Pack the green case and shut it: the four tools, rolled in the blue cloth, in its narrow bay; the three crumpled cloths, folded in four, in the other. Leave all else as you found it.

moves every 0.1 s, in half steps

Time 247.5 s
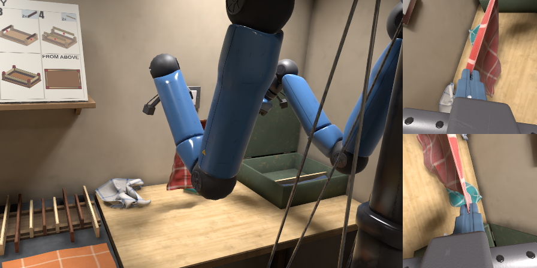C516 R536568530445579529470449581002e606575466 L491565506520573565551549429003e512575418

R507492505 L494506500500494511500
R505498504503502497500 L493502497
hold
R504500501
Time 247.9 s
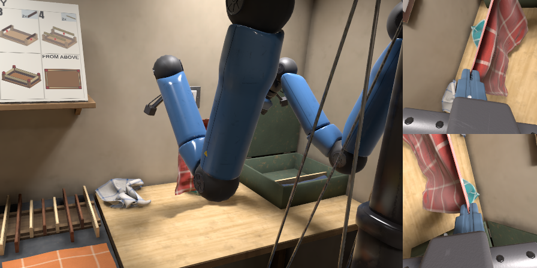C516 R536568530447579531469448580002e606574466 L491566506517573566550551430003e514575417

hold
hold
hold
hold
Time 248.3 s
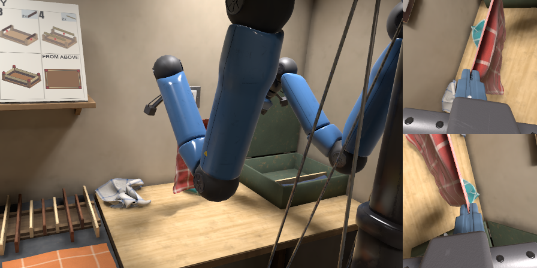C516 R536568530447579531469448580002e606574466 L491566506517573566550551430003e514575417

hold
hold
hold
hold
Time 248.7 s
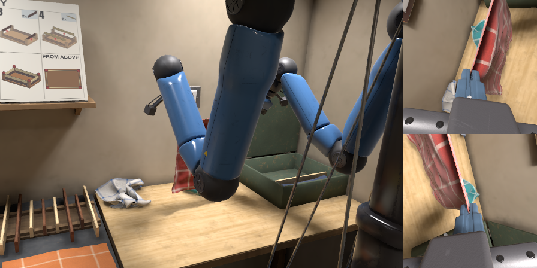C516 R536568530447579531469448580002e606574466 L491566506517573566550551430003e514575417

hold
hold
hold
hold
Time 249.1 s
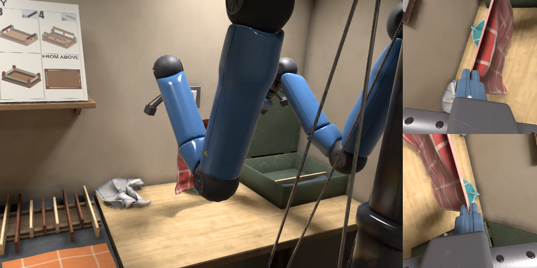C516 R536568530447579531469448580002e606574466 L491566506517573566550551430003e514575417

hold
hold
hold
hold
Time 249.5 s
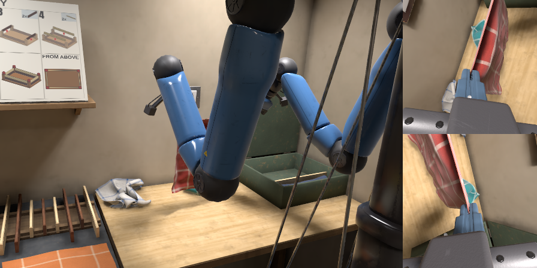C516 R536568530447579531469448580002e606574466 L491566506517573566550551430003e514575417

hold
hold
hold
hold
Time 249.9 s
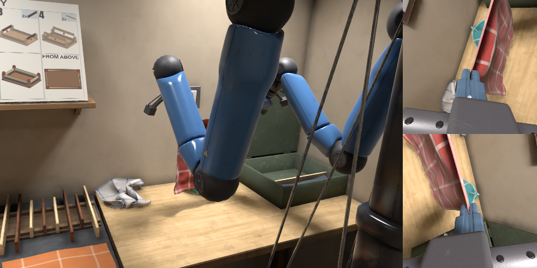C516 R536568530447579531469448580002e606574466 L491566506517573566550551430003e514575417

hold
hold
hold
hold
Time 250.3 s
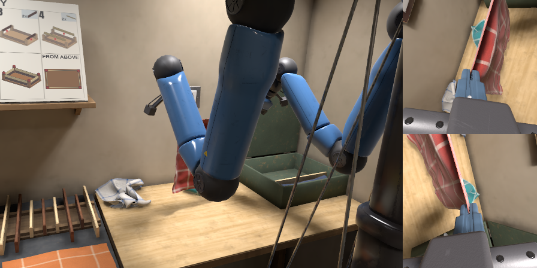C516 R536568530447579531469448580002e606574466 L491566506517573566550551430003e514575417

hold
hold
hold
hold
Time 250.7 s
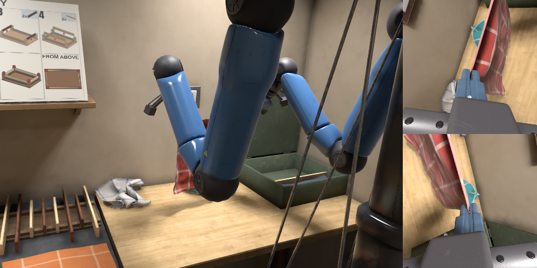C516 R536568530447579531469448580002e606574466 L491566506517573566550551430003e514575417

hold
hold
hold
hold
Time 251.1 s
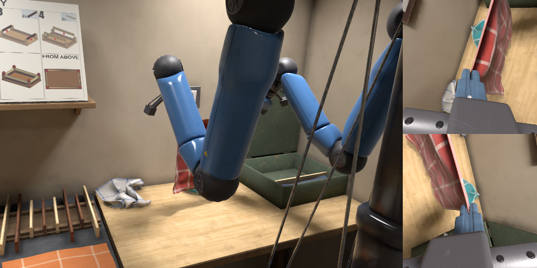C516 R536568530447579531469448580002e606574466 L491566506517573566550551430003e514575417

hold
hold
hold
hold
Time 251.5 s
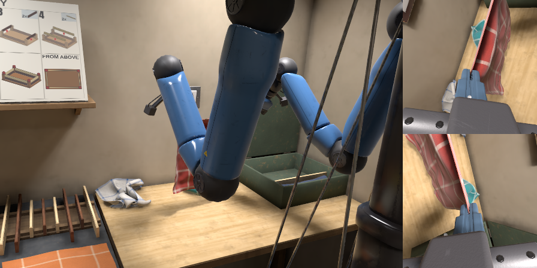C516 R536568530447579531469448580002e606574466 L491566506517573566550551430003e514575417

hold
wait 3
R504508501 L497508497
R504518500501502498500 L499518497497498503500
R503524497500502496500 L500524496
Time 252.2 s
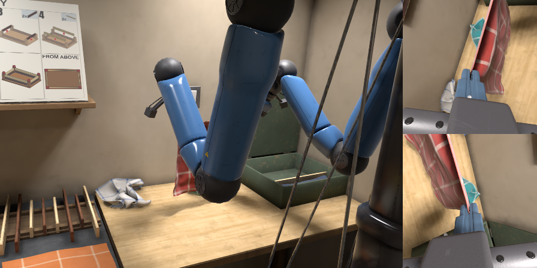C516 R536570530448579532469448580002e606575465 L491568506516574565550551430003e515576416

R505530493500502494500 L501526492497498503500
R506538490500502494500 L504534489497498503500
R508544486500500494500 L506542485495498502500
R513544479500500494500 L509544478
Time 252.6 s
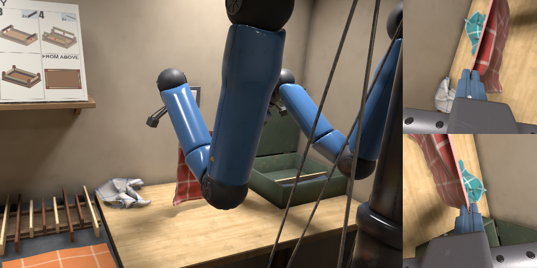C516 R537579527452582532467449580002e609576461 L493576503515576563550550429003e518577411

R517542473500502494500 L513542473498500499500
R520540465500502494500 L516538465496500499500
R522540461499502493500 L518538460
R521540459499500493500 L519538458496500499500
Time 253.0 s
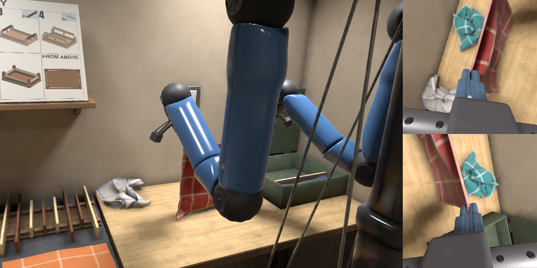C516 R541587520457584533466451580002e616577453 L497585496516577562550548428003e524578401

R523540460498500495500 L519538458496500499500
R522540461 L518538460496500499500
R522540461496500499500 L517538462496500499500
R522540461496498499500 L518538460496500499500
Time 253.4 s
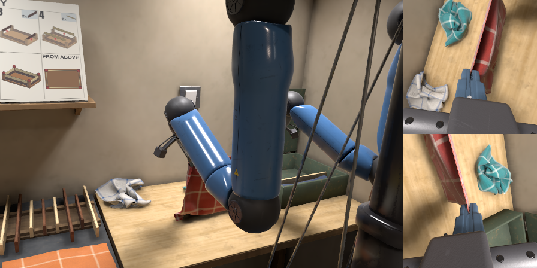C516 R546596511458585531465453581002e624578445 L501594487517578560550545426003e530577391

R522540461496498499500 L518538460496500499500
R520540461496500499500 L517538462496500499500
R520540461497500497500 L517538462496500499500
R522542461495500496500 L518538460496500499500
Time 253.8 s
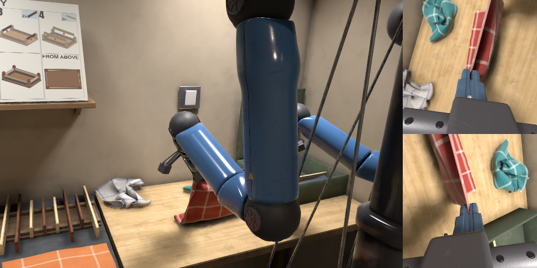C516 R550604503459587529464455582002e633577439 L505602479519580558550543425003e537575382

R522542461 L518538460496500499500
R522542461496498499500 L517538462496500499500
R522542461494498498500 L517540464494500498500
R519542462493500497500 L517542464494500498500
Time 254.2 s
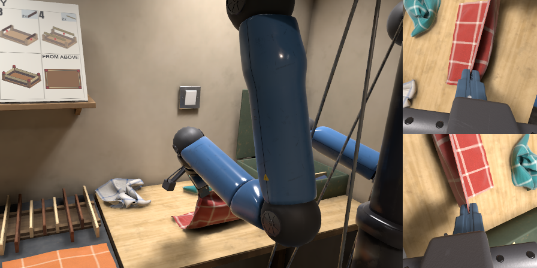C516 R554613494460588526463459583002e641575434 L510611471520581555550540423003e543573374

R519544462493500495500 L517542464494500498500
R521546463493498495500 L517542464493500497500
R521544463493498497500 L517542464493500497500
R521542463494500498500 L517540464493500497500
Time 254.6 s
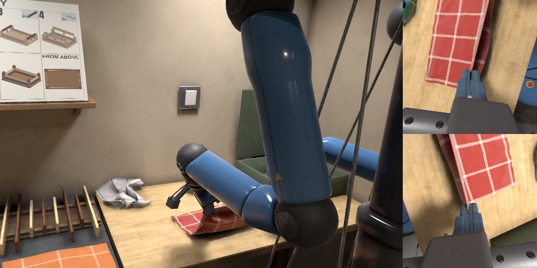C516 R558622487462590522462463585002e647573431 L514620463523583551550535421003e547570369

R521540463495500496500 L517536464494500500500
R522536461493498495500 L517534462494500500500
R522532461 L517528464494500498500
R517526468496500499500 L514522469
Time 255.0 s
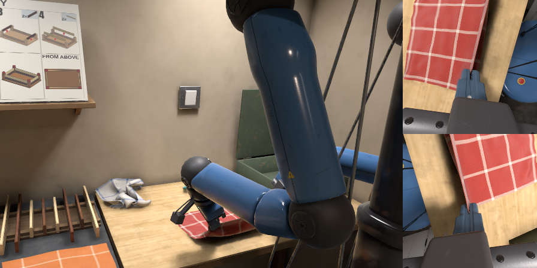C516 R562629479464591519460467586002e653570430 L518627455524585548550532419003e552567365

R515520474494500498500 L512518475496500499500
R513514477 L508514480
R511512483 L506510485498500499500
R508508490 L504504491
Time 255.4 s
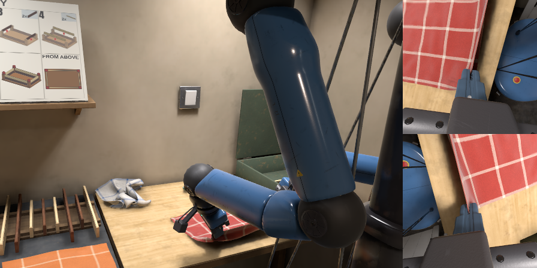C516 R564632475464592517460468586002e656569431 L520629451525585546549530418003e554565363

hold
hold
L497500501
R501502498499500497500
R499496502500498496500 L495494502497498501500
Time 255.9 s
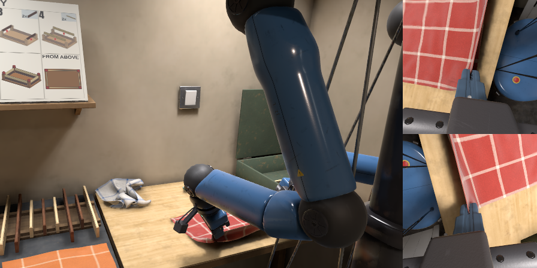C516 R564631475465592517460469586002e657569431 L520629451525585546549530418003e555565363

R495490507499496493500 L492486503497496503500
R490482515500496489500 L486478507495494502500
R485476522499494487500 L485474511494492500500
R481474527497494486500 L481470516492492499500
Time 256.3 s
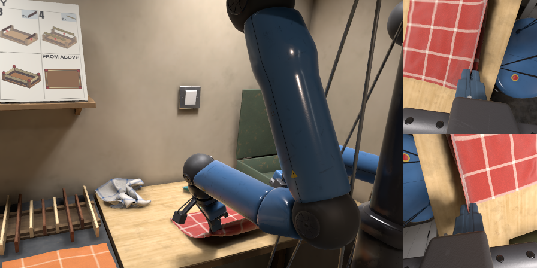C516 R561627479471595515454472584002e650572433 L517624453523587544553527419003e552566363

R479472530496494488500 L479470520490494498500
R478474534494494489500 L477470525489496496500
R476476538491494490500 L477472532490496494500
R475478540490494492500 L475476535489496496500
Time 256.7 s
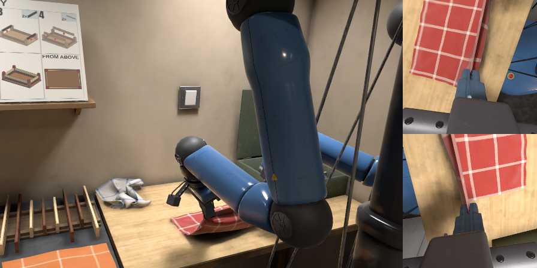C516 R555621487477597509449480583002e637576438 L513618459524589538556519419003e546571371

R477484542488496491500 L474482537489498496500
R477492542488498491500 L474490539488500493500
R475500542487498490500 L471498540486502492500
R475506542487498490500 L470504542486502492500
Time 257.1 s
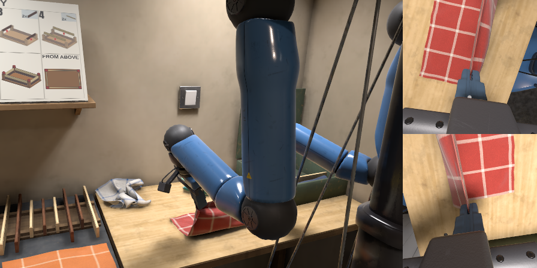C516 R549619496483599500446491584002e623578447 L507617468529591529555509417003e536576384

R475510542487498490500 L470508542486502492500
R475512540487498490500 L471510540486504492500
R478514539487500490500 L474514539486504492500
R480522535485500490500 L474520537486502492500
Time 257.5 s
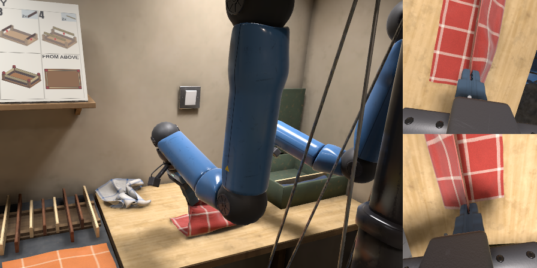C516 R544622504490599490445503584002e610577457 L501620477536591519553497415003e526578398

R480528533485498490500 L475526535487502490500
R480532533487498490500 L476530533487502490500
R481534531486500492500 L477532530486502492500
R484534528486500492500 L480532529486502492500
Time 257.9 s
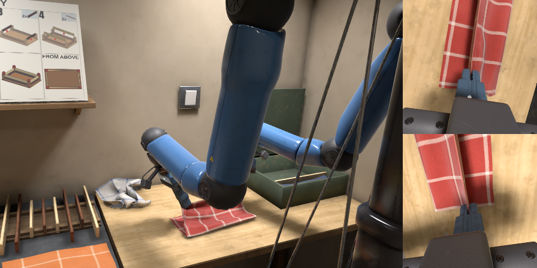C516 R539630511497598479445516582002e600573468 L496627484543590509551484415003e517577411

R485534526488498491500 L483532526488502493500
R487532521490498492500 L485530522490502494500
R491530518491500494500 L486528518489502496500
R495522513493500497500 L488522513493502497500
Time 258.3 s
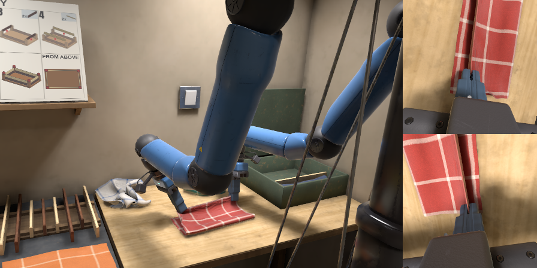C516 R536636516502596472446525580002e592568476 L494634488548588501548475416003e510574421

R496516509494500498500 L493514508496502499500
L494506504498500499500
L497502501
hold
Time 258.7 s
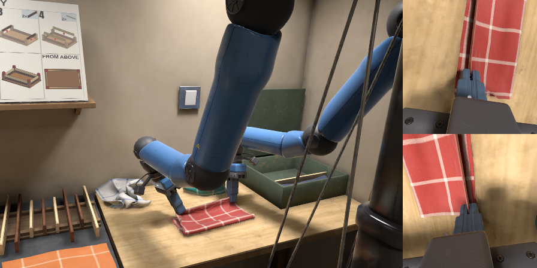C516 R536638517503595470446527580002e590566479 L493635489548588500547474416003e509573424

hold
R503502499498500499522 L498500499498500499521
hold
hold
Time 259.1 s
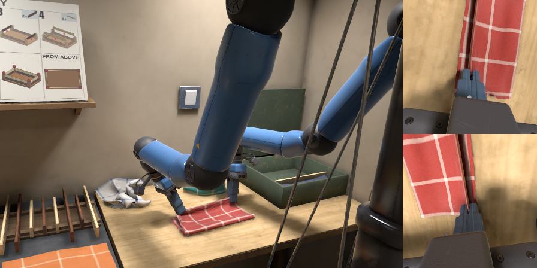C516 R536638517503595470446527580004e590566479 L493635489549587499547473416008e508573424

hold
hold
hold
R500498500 L500496500
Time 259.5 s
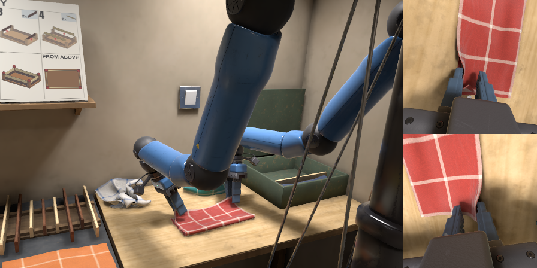C516 R536638517503595469446527580024e590566479 L493635489549587499547473416024e508573424

R499488504 L494488500
R499474508 L487476499
R497458512 L480462501
R499452514500500500503 L478456502499498502503
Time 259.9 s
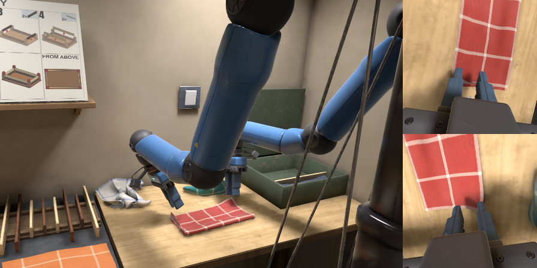C516 R536631519503595470446527580024e590566480 L489629490548588499548473416024e507572425

R501462507504506501500 L493470501499492504500
R504478495507514503506 L514486501498486506506
R507482488509522504500 L532492502496480509500
R510478487513526505508 L539492505494474510503
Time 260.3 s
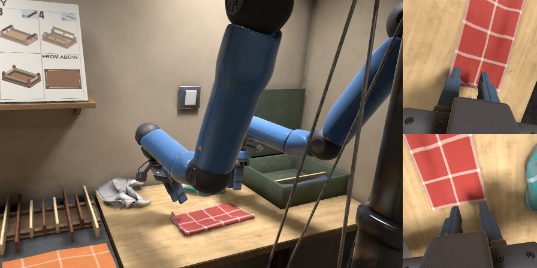C516 R537625518497597476456521587034e593568476 L493625490543590503559474424033e510574422

R513476488515528506500 L540492507493472512500
R513476490513530505503 L538492507495470513504
R512478492513530505500 L536494508495470513500
R514478493513528505503 L536496508493472512500
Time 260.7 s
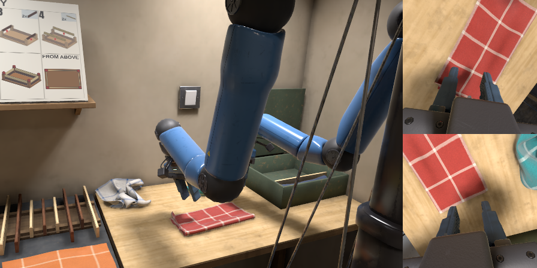C516 R540620516489599488477509597040e601573468 L501624492532594507577478441037e516576417

R515480495513528505500 L535496510493472512500
R516480498513528505500 L534498512494472510505
R519480497510530506500 L534500512494470510500
R520482497506530507504 L534500512494470509503
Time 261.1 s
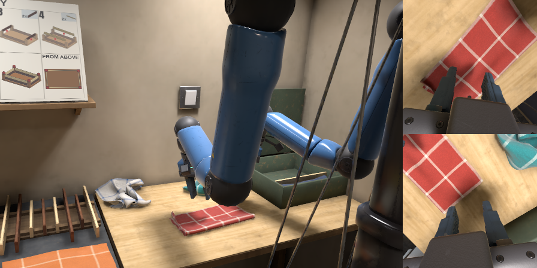C516 R544615515483599500499500600044e608576461 L509624494522597508590483461045e520576414

R522482500501530507500 L534500512495470507500
R525482503500532506500 L532500513496468505503
R530482506500532506500 L532500513496468505500
R534484507500532506504 L532500513495470507500
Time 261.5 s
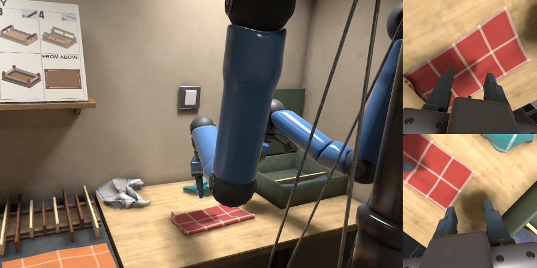C516 R550611516478597505524500597048e613577457 L516624497515598509598486485048e522576414

R538484509499532508500 L533500513494470504500
R543484511499532508500 L533502513494468504504
R546484514500530506500 L532502513495468507500
R547484517501530507500 L532500513496470505500
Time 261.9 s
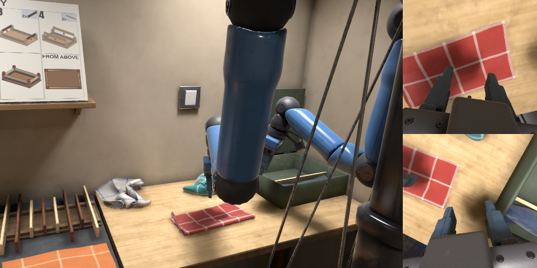C516 R559608519474596511546503589048e618578452 L524624500509599508599491509052e524576416

R551486518501532507500 L531500514496470505500
R555486520500532506503 L533502515495468507500
R558486523500532506500 L535506516494468504500
R559486526500532506504 L533508515492470503500
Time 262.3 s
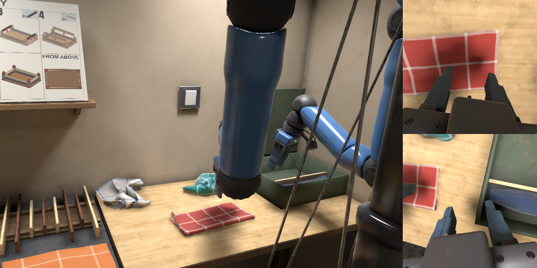C516 R572605524472595517567506574050e622578447 L531625504503600505594495533052e526575420

R561488526500532506500 L533512515492470503500
R562488529500530506500 L532514517495470502500
R553492523500526506500 L529514514495474502500
R538494517500520504500 L522510509497482503500
